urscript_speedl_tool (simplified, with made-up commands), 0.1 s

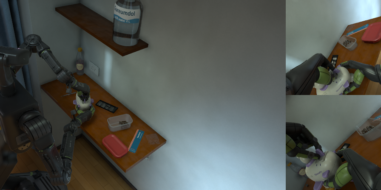R -225 1191 1293, -29 11 95, 96 3 29, 73, tips 16 3 125, 22 92 126, 5 90 125, -12 85 121, -28 104 102. L -221 1114 1276, 4 99 10, -96 7 -27, 0, tips 15 -40 124, 16 -55 125, 7 -45 63, -10 -43 56, -22 -42 51. Base. Camera 1271, 9 62 78, 99 -14 0

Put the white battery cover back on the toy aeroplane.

right: speedl(in_tool([0.002, -0.004, -0.001, 0.00, 0.00, 0.00]), a=5)
right: rq_move(100)
right: set_thumb([0.000, 0.000, 0.000])
right: set_index([0.000, 0.000, 0.000])
right: set_middle([0.000, 0.000, 0.000])
right: set_ring([0.000, 0.000, 0.000])
right: set_little([0.000, 0.000, 0.000])
left: speedl(in_tool([0.004, 0.006, 0.033, -0.04, 0.01, 0.01]), a=5)
left: rq_move(255)
left: set_thumb([0.000, 0.000, 0.000])
left: set_index([0.000, 0.000, 0.000])
left: set_middle([0.000, 0.000, 0.000])
left: set_ring([0.000, 0.000, 0.000])
left: set_little([0.000, 0.000, 0.000])
set_base([0.000, 0.000, 0.00])
